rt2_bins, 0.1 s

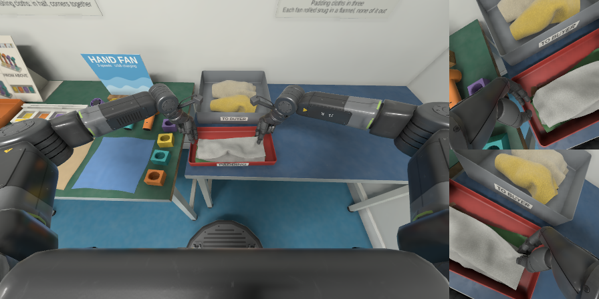R 480 -144 839, -44 21 -87, 89 0 -45, 0, tips 16 36 126, 24 49 125, 7 49 126, -10 43 56, -22 42 51. L 481 133 841, -45 -20 -87, -89 0 46, 16, tips 15 -31 124, 24 -62 125, 6 -63 125, -10 -40 66, -21 -39 59. Base. Head 0 55. Camera 81 0 1379, 54 0 -84, 0 -100 0

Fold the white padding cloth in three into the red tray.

0 128 128 128 128 128 128 255 128 128 128 128 128 128 128 128 128 128 128 128 128 128 128 128 132 129 128 128 128 211 128 128 128 128 128 128 128 128 128 128 128 128 128 128 128 128 128 128 128 128
